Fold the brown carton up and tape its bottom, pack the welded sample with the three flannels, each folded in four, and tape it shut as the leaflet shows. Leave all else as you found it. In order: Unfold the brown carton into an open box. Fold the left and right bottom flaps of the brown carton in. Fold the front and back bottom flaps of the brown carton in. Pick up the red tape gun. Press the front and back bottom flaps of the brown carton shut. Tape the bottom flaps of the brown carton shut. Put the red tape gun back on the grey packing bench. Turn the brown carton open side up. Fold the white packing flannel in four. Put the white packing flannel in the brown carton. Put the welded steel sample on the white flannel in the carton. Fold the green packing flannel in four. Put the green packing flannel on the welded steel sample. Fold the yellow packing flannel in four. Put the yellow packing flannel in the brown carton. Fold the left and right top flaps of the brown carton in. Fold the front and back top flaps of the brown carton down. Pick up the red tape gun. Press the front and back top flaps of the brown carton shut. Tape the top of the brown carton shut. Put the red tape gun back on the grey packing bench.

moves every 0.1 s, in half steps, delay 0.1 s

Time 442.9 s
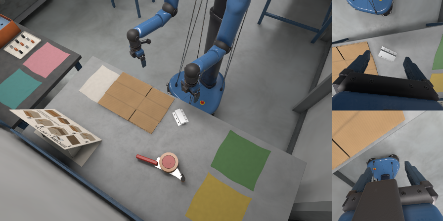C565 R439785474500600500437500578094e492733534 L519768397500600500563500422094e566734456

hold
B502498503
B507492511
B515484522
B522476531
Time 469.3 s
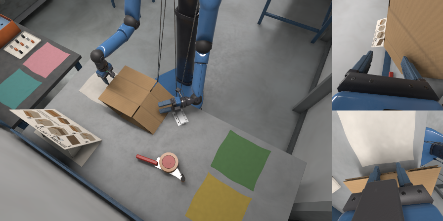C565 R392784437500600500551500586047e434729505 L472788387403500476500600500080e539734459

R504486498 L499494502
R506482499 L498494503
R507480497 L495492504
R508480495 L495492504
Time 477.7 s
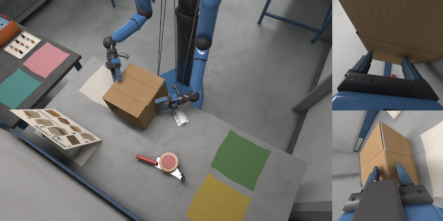C565 R411769424516555418440571536052e452735534 L468783389403501475501600499081e540735466

hold
hold
hold
R507506497502498501500 L508498495
R513506494503498502500 L522498488
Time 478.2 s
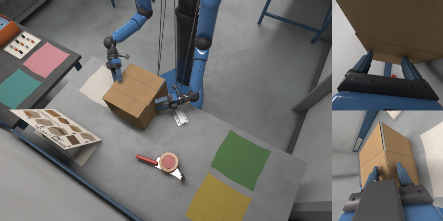C565 R411769423515556418439570537052e452735534 L468783389403501475501600499080e540735466

R521506489506500506500 L532498480
R527508484506500509497 L534496479
R532510482507498511500 L535496477
R533512481509498512500 L536496475
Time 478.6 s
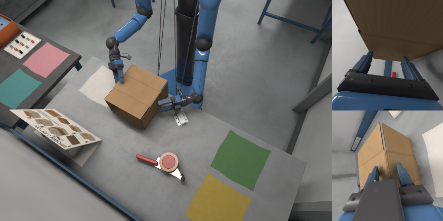C565 R414769422513558419437568538052e452735535 L473782386403500476501600500080e540734463

R533518481511500512500 L534496476
R533520481510500514500 L533496478
R533522481510500514500 L533496478
R532526482510500514500 L533496478
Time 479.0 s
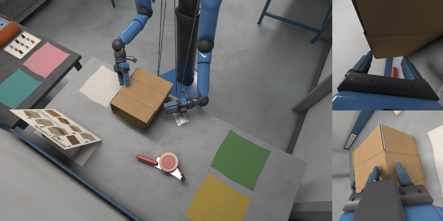C565 R423770416508563423430559541050e451735534 L483781381403500476500600500080e542734460

R529528483510500514500 L532494480
R529528483510500514500 L529496480
R526522485507500511500 L525496483
R514512492
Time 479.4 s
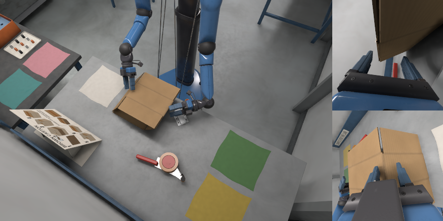C565 R430775412501568427425549545049e451735532 L490780376403500476500600500080e543733455

R503504499502498501500 L503498499
R499500502 L500498500
hold
hold
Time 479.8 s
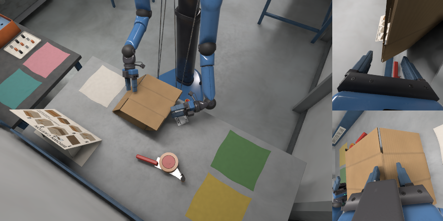C565 R432776411500570428424546545049e450735531 L491780375403500476500600500080e544733454

R510504495502500504500 L509500494
R520508487505500508500 L519500488
R524514484506500509500 L521498485
R522516488506500509500 L520498487
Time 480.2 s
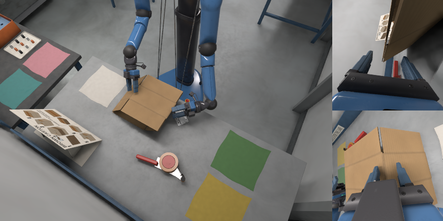C565 R433777411498571429423544546049e450735530 L493780374403500475501600500080e544732452

R522522488506500509500 L522496488
R523526486505500510500 L522494488
R525536490509500512500 L523496486
R524550491511500512500 L521498485
